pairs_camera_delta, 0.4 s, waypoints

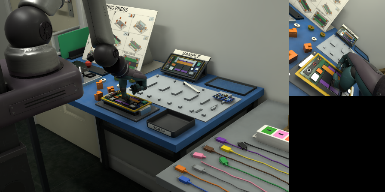R -42 3 1399, 8 88 48, 63 -42 66, 9, tips 18 29 110, 18 61 108, 6 44 74, -10 40 66, -21 39 60. Base. Camera 617, -8 -90 -42

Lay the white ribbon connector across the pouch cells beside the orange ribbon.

position x=+35 y=-17 z=+9 rotation rx=-0.3 ry=+0.0 rz=-0.2 grip=-9 thumb thumb_x=+0 thumb_y=+7 thumb_z=-5 index index_x=+0 index_y=-3 index_z=-1 middle middle_x=+0 middle_y=+0 middle_z=-2 ring ring_x=+0 ring_y=+0 ring_z=+0 little little_x=+0 little_y=+0 little_z=-1 | base forward=+0 left=+0 turn_left=+0.0
